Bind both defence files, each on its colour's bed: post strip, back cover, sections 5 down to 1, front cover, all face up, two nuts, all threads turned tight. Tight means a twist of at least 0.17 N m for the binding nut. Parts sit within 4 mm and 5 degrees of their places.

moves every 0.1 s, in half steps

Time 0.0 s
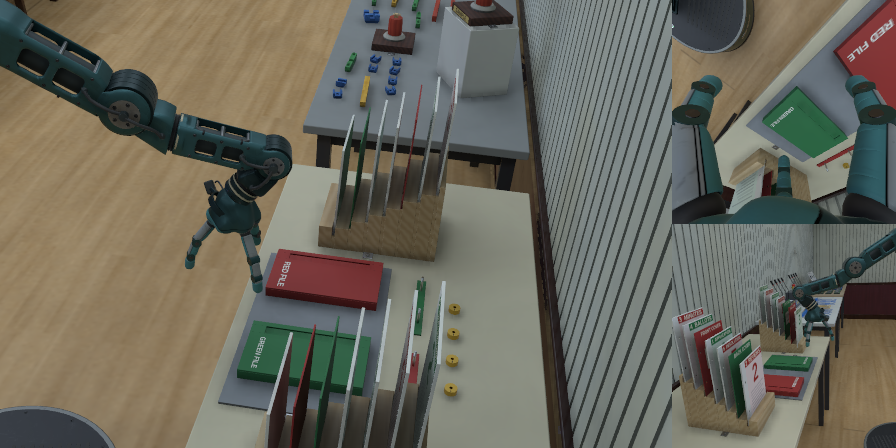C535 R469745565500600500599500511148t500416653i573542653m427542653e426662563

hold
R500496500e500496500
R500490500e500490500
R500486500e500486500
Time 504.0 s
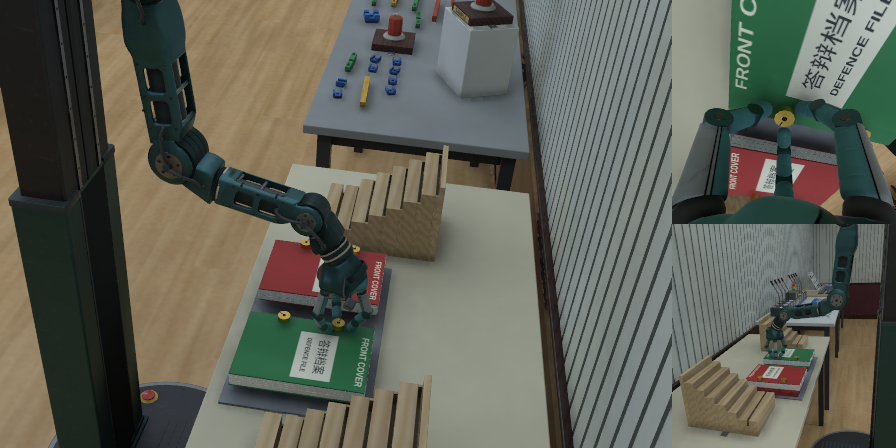C535 R521771556500600500407500537033t500475652i521512652m479512652e443694578

hold
R500500500500508500500t500505500i496498500m504498500
R500500500500518500500
R500500500500538500500t500505500
R500500500500558500500t500501500i499500500m501499500
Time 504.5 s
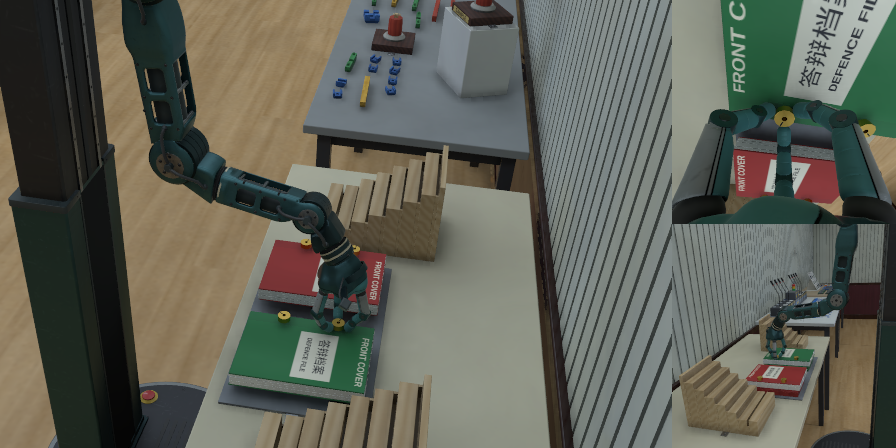C535 R520771556500600501413500550025t500479653i518511652m482511652e443694578

R500500500500578500500t500506498i493496497m507496497
R500500500500592500500t500512494i485491492m515491492
R503500501500602500500t500516492i481489489m519489489
R503500501501612502500i484491491m516490491
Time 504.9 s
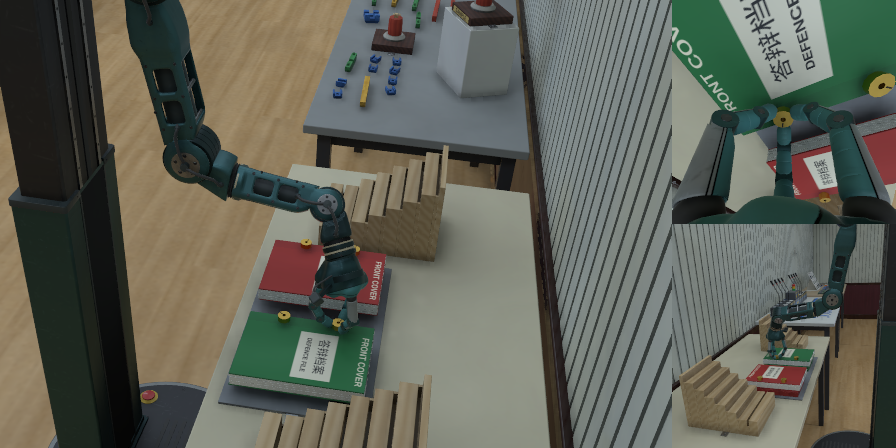C535 R520771556500600501459499591018t500482652i515509651m485509651e451693578

R503500501501620502500t500513494i486492492m515491492
R502500499500622500500m514492492
R502498499500624500500i487492493
R502498499501624502500
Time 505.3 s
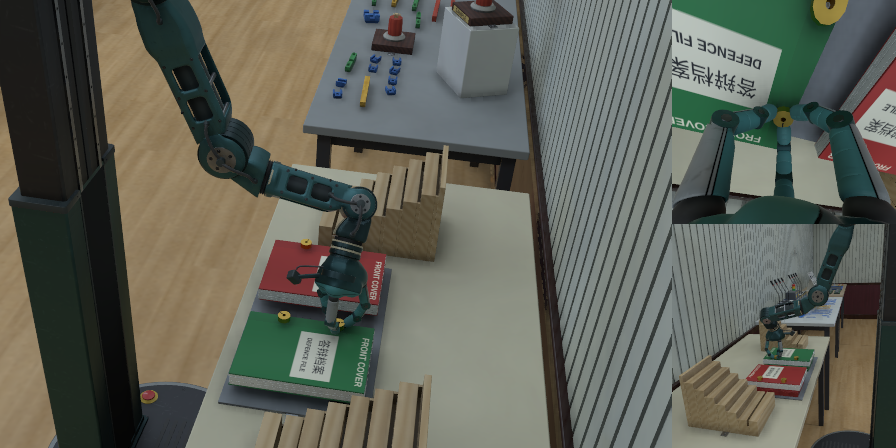C535 R521771556501600500544500590018t500482652i515508651m485508651e467689577

R502500499501622502500m513492493
R500498500503622501500t500512495i488492494
R500498500503624501500
R500500500503624501500
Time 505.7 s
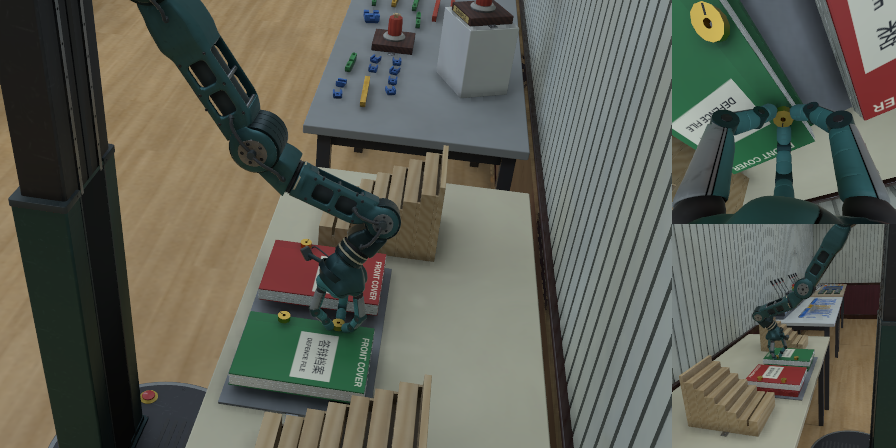C535 R521771556500600500597500523018t500482652i515508651m485509651e481681571

R500498500502624499500t500511495i489493494m512492494
R500498500502622499500i490494495m511493494
R500500500500622500500t500510495i491494495m510493494
R501500502500622500500t500509496i492494496m509493495
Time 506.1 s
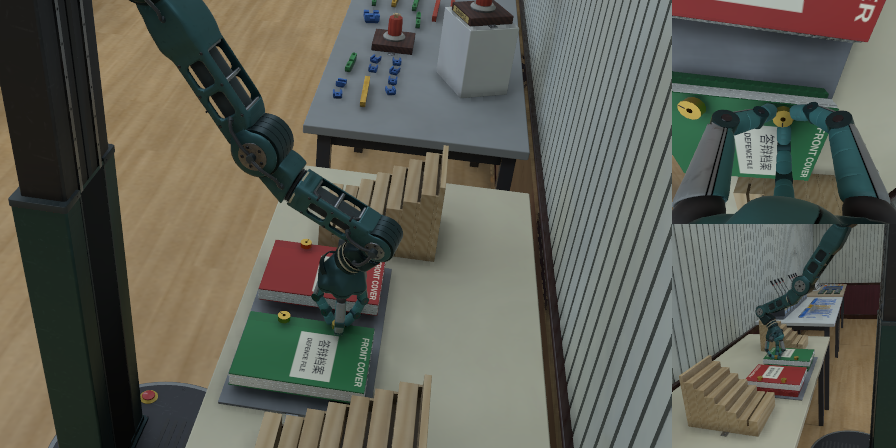C535 R521771556500600500579500439019t500481652i515508651m485509651e481680564

R501498502502622499500i492495496m509494495
R501498502502622499500i493495496m509493495
R501500502500622500500i492495496m509493495
R501500502500622500500i493495496m509493495
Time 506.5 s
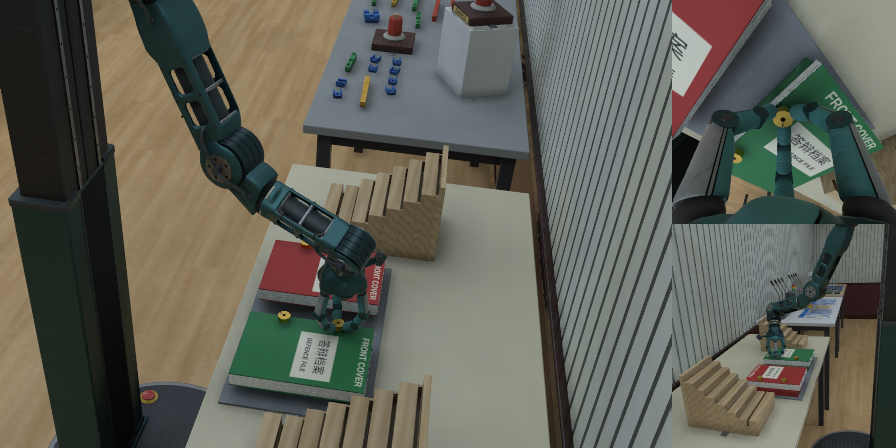C535 R520771555499600500503500400019t500482652i515509651m485509651e467687564

R501498502499622498500i493495496m509493495
R501498502499622498500i493495496m509493495
R501500502499620498500i492494496m509493495
R501500502499616498500i492494495m509493495
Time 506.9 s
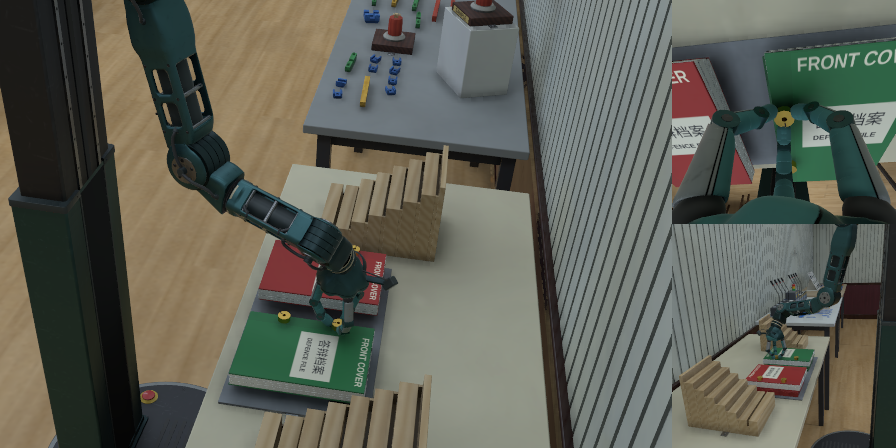C535 R521771556499600500425500434019t500483652i516509651m485509651e451693572

R500500500500608500500i491493495m509493495
R498500501500594500500t500507497i491493495m509493495
R497500503498584501500t500506497i491493495m509493495
R499500503498570501500i490494495m510492494
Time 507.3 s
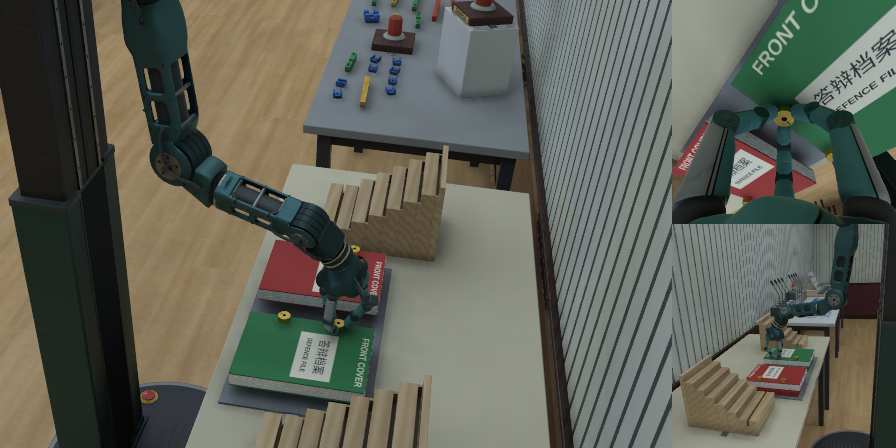C535 R520771556499600501400499498019t500483652i516509651m485509651e444694577

R501502502499542498500m509493495
R500502500t500506497i491494495m507494496
Rt500507497i488492494m509493495
Rt500508496i486491492m510493494
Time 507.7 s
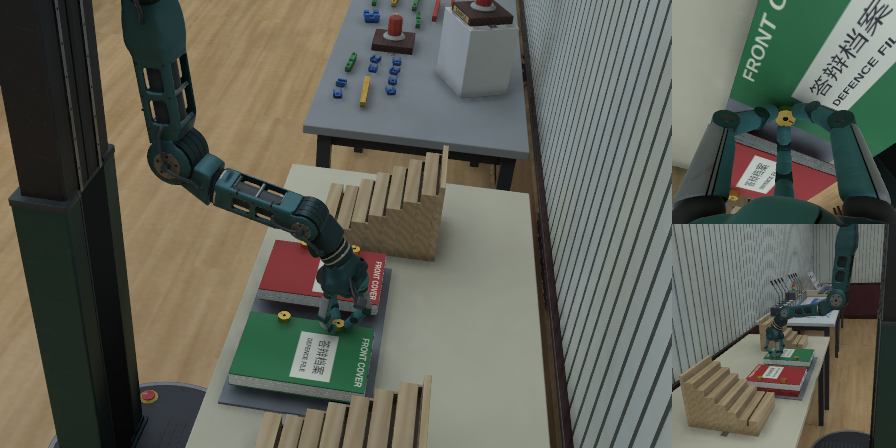C535 R521771556501600501401500517019t500483651i517510652m485508651e443694577

R498500501499498503500t500505498i491494496m507495497
R498500501499492503500t500501499i498499499m502499499
R497500499500480500500t500499500i501500500m499500500
R497500499502458499500t500498500i501501500m499501500
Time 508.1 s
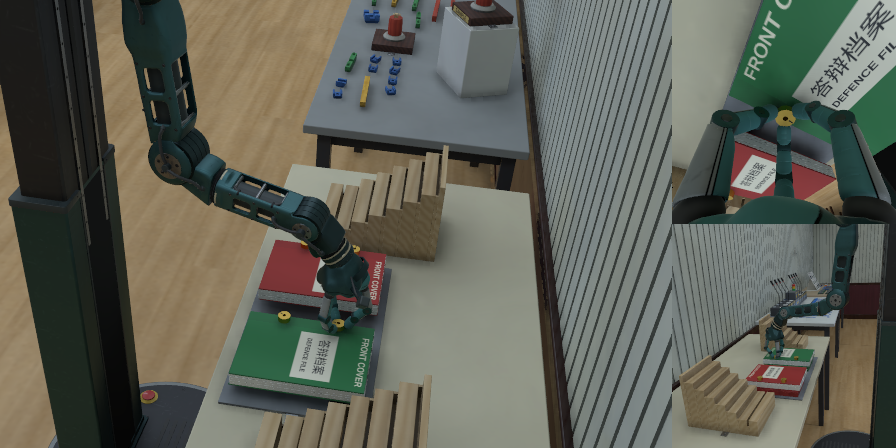C535 R521771556500600500400500510020t500482651i517510652m485509651e443694577

R497498499500438500500t500498500i502501500m498501500
R500498500500420500500t500498500i502501500m498501500
R502500499500406500500t500498500i502501500m498501500
R504500499500394500500
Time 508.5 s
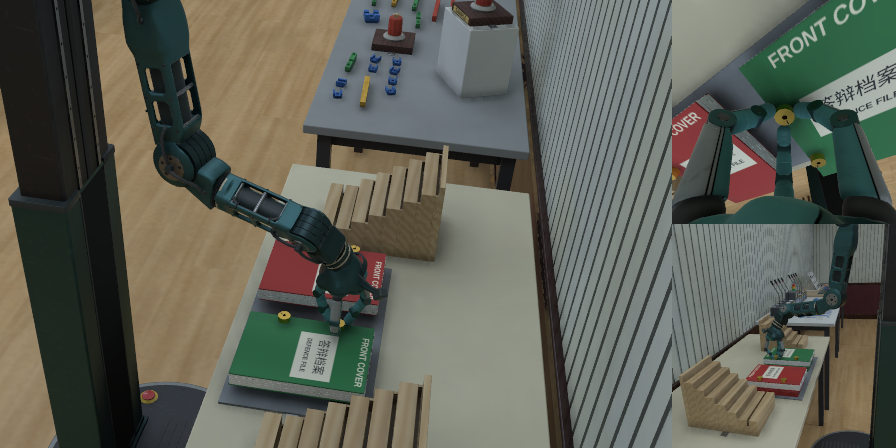C535 R520771556499600500410499456026t500479652i519511652m483510651e447694574

R503498497502386499500t500498500m498501500
R501498497502382499500t500498500i501501500m498501500
R502500499500382500500t500497501m497502501
R500500500500382500500
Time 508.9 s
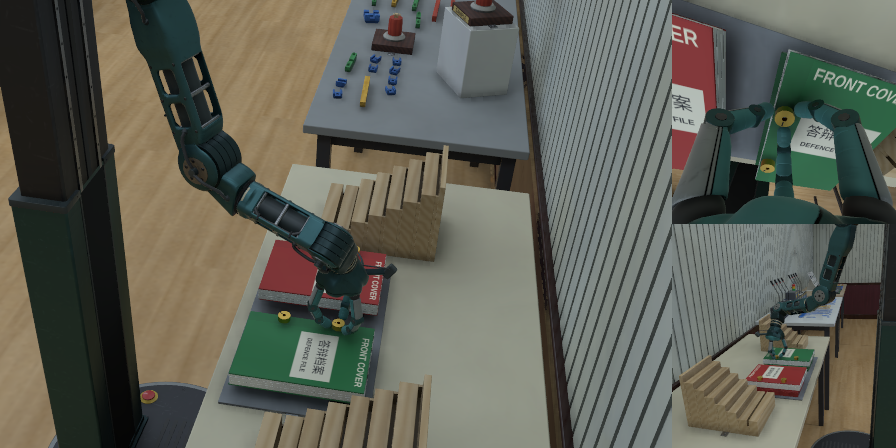C535 R521771556500600500472500404030t500477652i520512652m480511651e460690567

R500500500500382500500i501501501
R500500500500382500500
R501498502501382502500
R501498502501382502500
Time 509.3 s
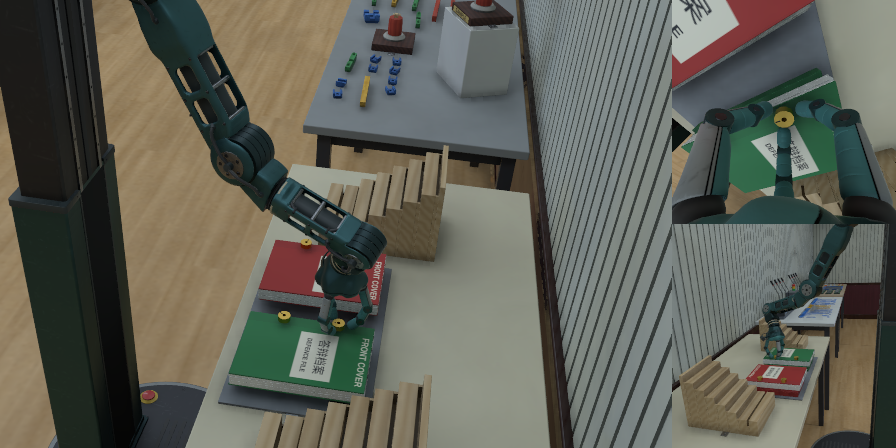C535 R520771556500600500554500416033t500476652i522513653m479512652e475683563

R502500499500382500500
R500502500500382500500
R501504502500384500500
R499504503498420501500
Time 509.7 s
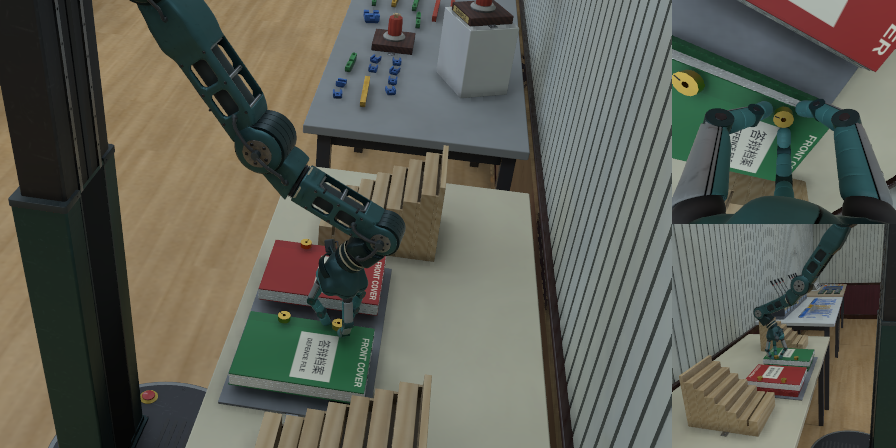C535 R521771556500600501599500486033t500476652i522513653m479512652e483679567

R500500500498466501500
R500500500
hold
Rt500502500i498499499m501500500
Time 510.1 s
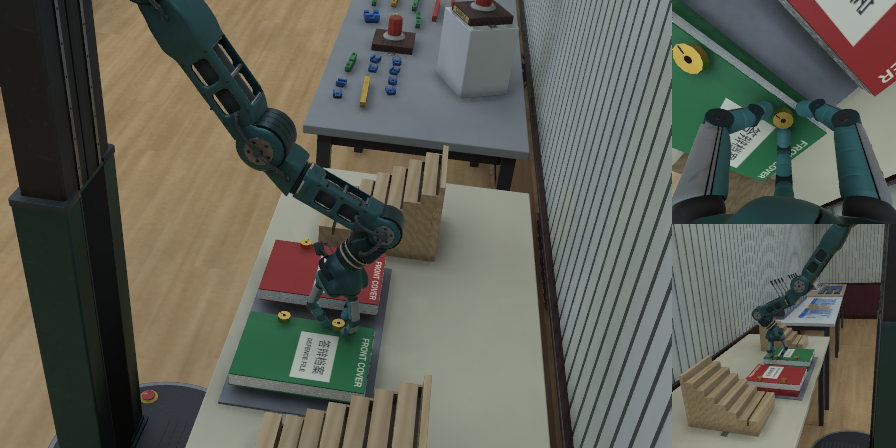C535 R521771556500600500600500501033t500476652i522513653m479512652e483679569

Rt500505500i495497499m504498500
Ri495497500
Rt500505500
Rt500505500i496498500m504498500
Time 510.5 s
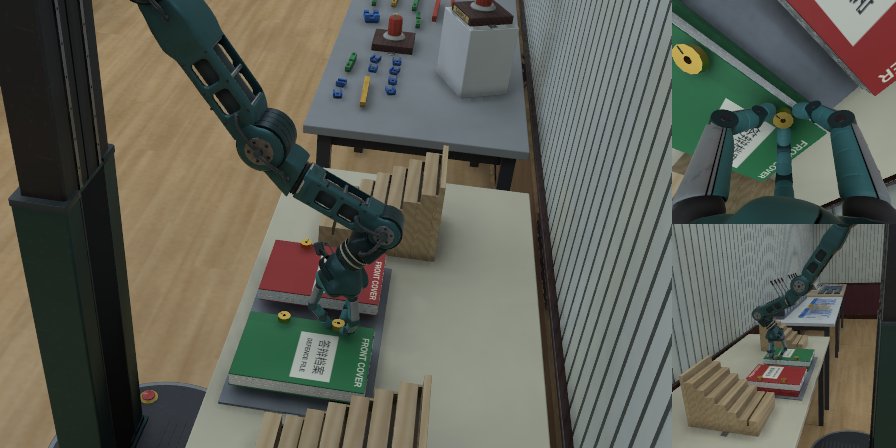C535 R521771556500600500600500500024t500480653i517510653m482510652e483679569

Rt500502499i497498499m502499499
Rt500511494i486492492m514492492
Rt500520489i476486484m525486484
Rt500522487i474485481m527484481
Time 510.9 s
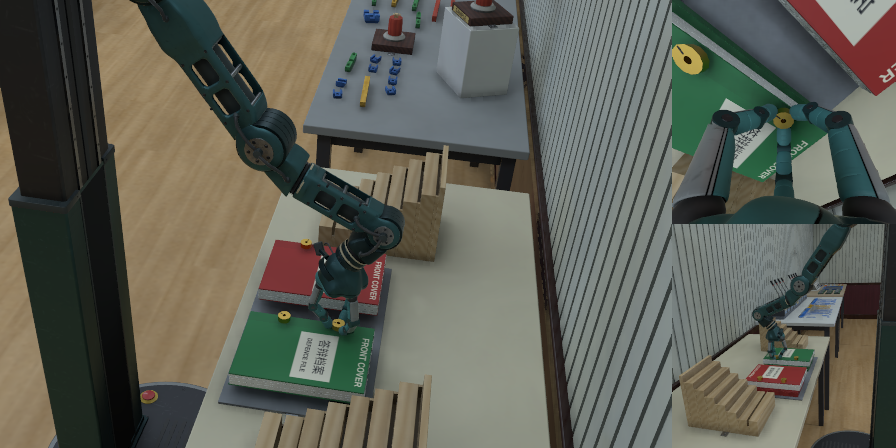C535 R520772556500600500600500500019t500482652i514508651m484509651e483679568

Rt500519490i478487485m523487485
Rm523487485
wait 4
R501496502
hold
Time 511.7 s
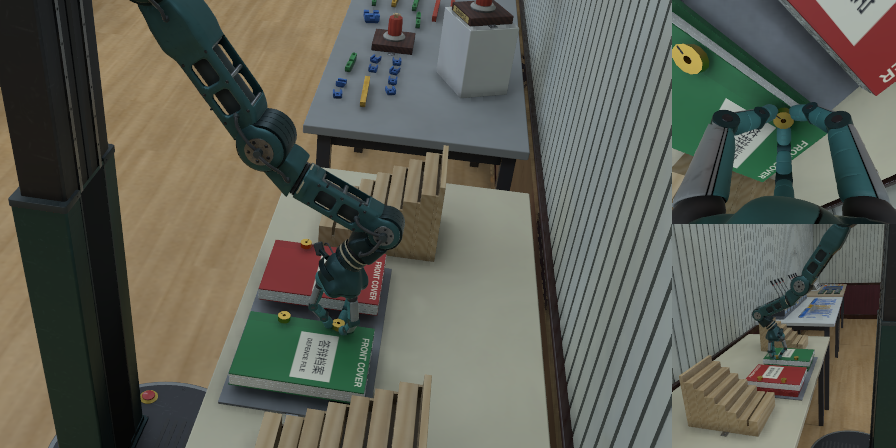C535 R520772556500600500600500500018t500483651i514508651m484509651e483679569

Rt500520489i476486484m525485484
Rt500523487i473485481m528484480
Rt500526485i470483478m531482477
Rt500527484i469482476m532481475
R503496501500514500500
R503496501500532500500t500526484
R503496501500544500500
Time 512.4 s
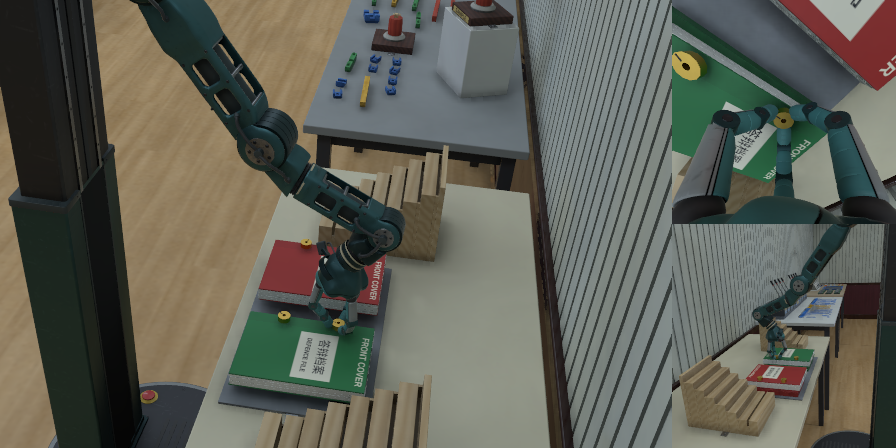C535 R520772556500600500600500490017t500483651i514508651m485509651e484679568

R503496501500546500500i470483476m531482476
R503496501500546500500
R503496501500546500500
R503496501501546497500
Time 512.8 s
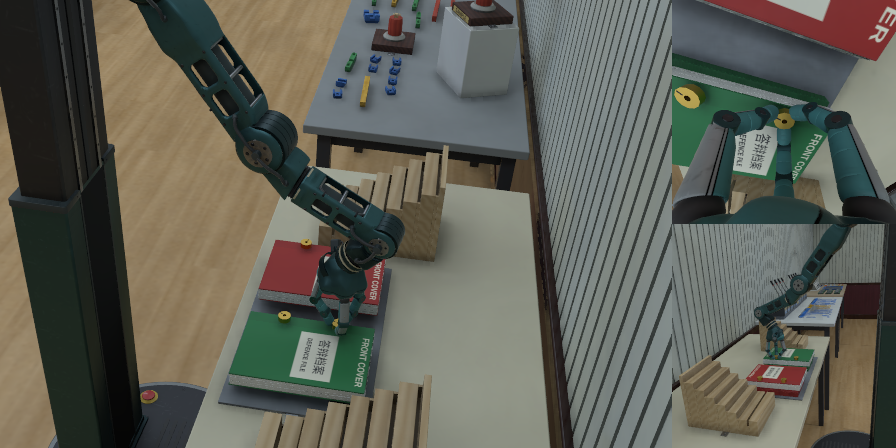C535 R520772556499600500591501459017t500484651i513508651m484509651e484679565

R502496499500546500500
R501496497500546500500
R499498498500546500500i471484477m533480474
R499498498500546500500
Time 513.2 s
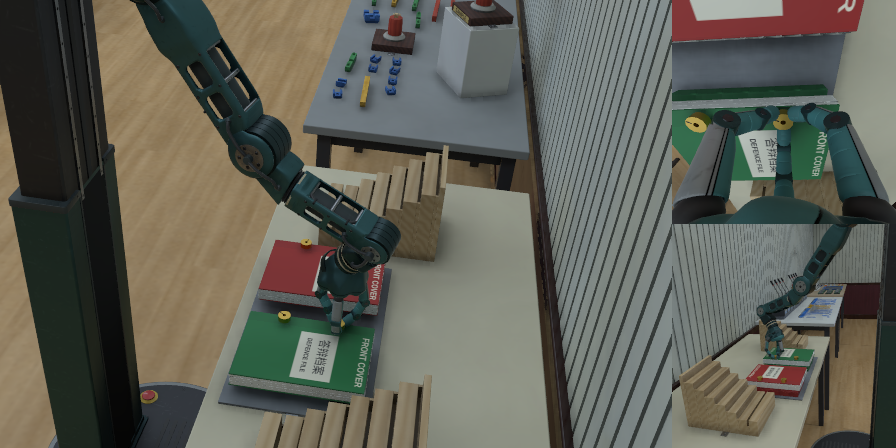C535 R521771556500600500574500432016t500485650i512507650m483510652e480680564

R499498498500546500500
R497498499502546499500
R497498499502546499500i472485478
R497498499500546500500t500523486i471485478
